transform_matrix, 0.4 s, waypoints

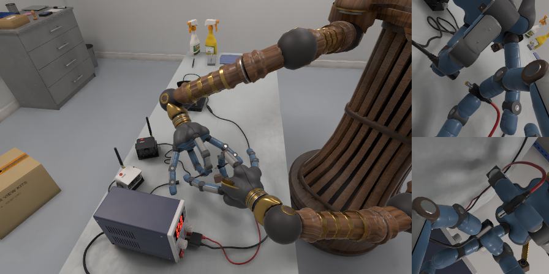R 834 -148 85, 10 87 -47, 4 47 88, 6, tips 0 -12 161, 116 0 177, 0 13 162, -116 0 177. L 779 -156 87, -13 -96 -25, -3 -25 97, 6, tips 0 12 161, 115 0 177, 0 -13 162, -115 0 177. Camera 1087 236 654, -41 -62 -67, -82 57 -4
right matrix: -0.994 0.040 0.099 0.834 0.107 0.473 0.875 -0.148 -0.012 0.880 -0.474 0.085; gripper: 0.006; thumb: 0.000 -0.012 0.161; index: 0.116 0.000 0.177; middle: 0.000 0.013 0.162; ring: -0.116 0.000 0.177
left matrix: 0.991 -0.035 -0.130 0.779 -0.134 -0.251 -0.959 -0.156 0.001 0.967 -0.254 0.087; gripper: 0.006; thumb: 0.000 0.012 0.161; index: 0.115 0.000 0.177; middle: 0.000 -0.013 0.162; ring: -0.115 0.000 0.177

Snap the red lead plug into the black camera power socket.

right matrix: -0.994 0.040 0.099 0.834 0.106 0.472 0.875 -0.148 -0.012 0.880 -0.474 0.085; gripper: 0.000; thumb: 0.000 -0.002 0.153; index: 0.115 0.000 0.177; middle: 0.000 -0.003 0.149
left matrix: 0.991 -0.035 -0.129 0.782 -0.134 -0.250 -0.959 -0.156 0.001 0.968 -0.252 0.087; gripper: 0.000; thumb: 0.000 0.001 0.153; index: 0.116 0.000 0.176; middle: 0.000 0.005 0.148; ring: -0.116 0.000 0.176
